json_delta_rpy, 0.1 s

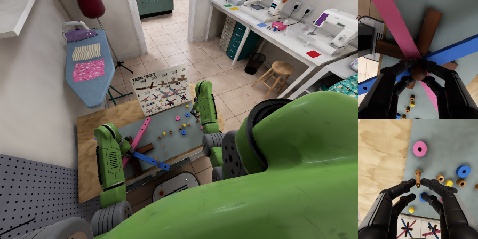R 470 -346 95, 0 0 -100, -25 97 0, 8, tips 18 -12 147, 18 13 147, -18 14 146, -18 -14 146. L 407 160 104, 0 -1 -100, 95 32 0, 7, tips 18 12 146, 18 -11 146, -18 -9 145, -18 9 146. Base. Camera 94 -28 817, 47 -21 -86, -42 -91 0

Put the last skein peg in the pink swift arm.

{"right": {"grip": 0.00, "thumb": {"thumb_x": 0.0, "thumb_y": 1.6, "thumb_z": 0.1}, "index": {"index_x": 0.0, "index_y": -1.3, "index_z": 0.1}, "middle": {"middle_x": 0.0, "middle_y": -1.1, "middle_z": 0.0}, "ring": {"ring_x": 0.0, "ring_y": 1.1, "ring_z": 0.0}}, "left": {"grip": 0.00}}
